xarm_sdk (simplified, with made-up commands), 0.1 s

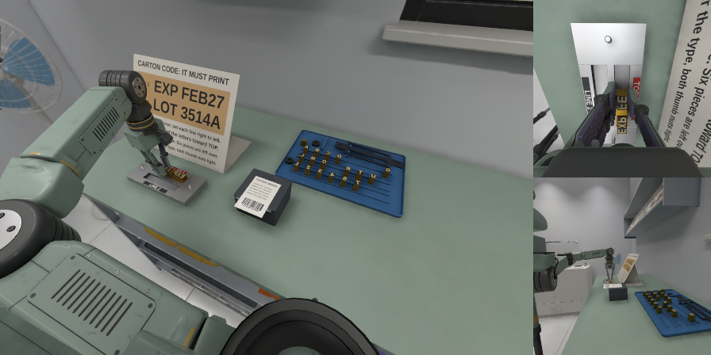R 565 497 868, 0 0 -100, 100 -10 0, 18. Base. Head 21 46. Camera 231 28 1320, 64 24 -73, 35 -94 0
arm.set_servo_cartesian([564.7, 496.6, 868.0, 180.0, -0.2, 84.3])
arm.set_gripper_position(124)
base.move(0.0, 0.0, 0.0)
head.move(20.6, 46.5)

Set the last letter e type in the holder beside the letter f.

arm.set_servo_cartesian([565.9, 496.0, 868.2, 179.8, 0.2, 84.3])
arm.set_gripper_position(230)
base.move(0.0, 0.1, 0.0)
